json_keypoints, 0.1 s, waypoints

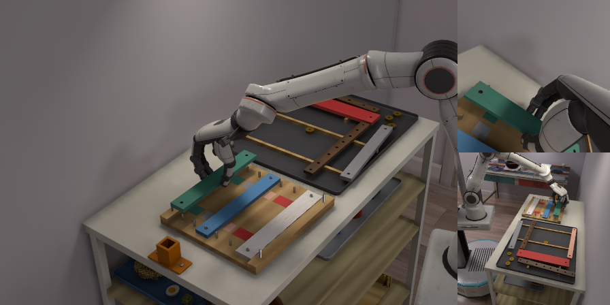R 738 7 78, 2 0 -100, 95 -32 2, 39, tips 20 37 176, 34 97 178, 9 97 177, -14 61 80, -31 59 72. Base. Camera 121 1349 1132, 33 -77 -55, -93 -37 -4
{"arm": {"points": [735.5, 7.2, 197.9, 710.1, 16.7, 77.3, 766.1, -2.6, 78.5], "thumb": [20.3, 36.5, 176.3], "index": [33.9, 96.8, 177.7], "middle": [8.7, 97.3, 177.4], "ring": [-14.3, 60.6, 79.7], "little": [-31.2, 59.5, 72.4]}, "base": [0.0, 0.0, 0.000]}

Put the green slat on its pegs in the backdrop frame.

{"arm": {"points": [735.5, 8.1, 185.5, 717.2, 15.6, 65.0, 759.3, 1.1, 66.0], "thumb": [22.5, 49.3, 173.1], "index": [32.4, 89.8, 175.9], "middle": [8.5, 91.1, 175.5], "ring": [-14.8, 60.5, 79.0], "little": [-30.6, 59.4, 72.3]}, "base": [0.1, -0.4, 0.000]}
